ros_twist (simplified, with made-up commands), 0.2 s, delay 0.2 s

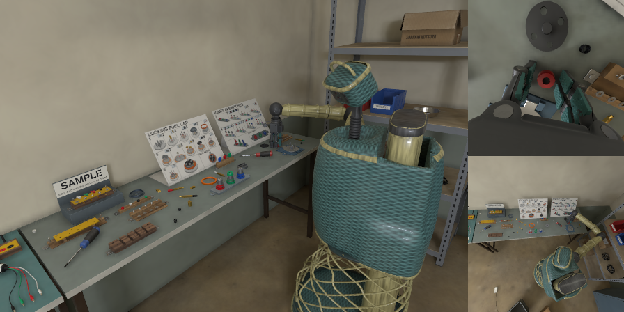R 609 -491 19, 0 0 -100, -5 -100 0, 46. Base. Camera -155 1228 735, 49 -78 -39, -85 -52 -6

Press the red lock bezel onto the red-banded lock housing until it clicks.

twist: {linear: {x: 0.001, y: -0.003, z: 0.006}, angular: {x: 0.00, y: 0.00, z: 0.00}}
gripper: {position: 0.046}
cmd_vel: {linear: {x: 0.000, y: 0.000}, angular: {z: 0.00}}
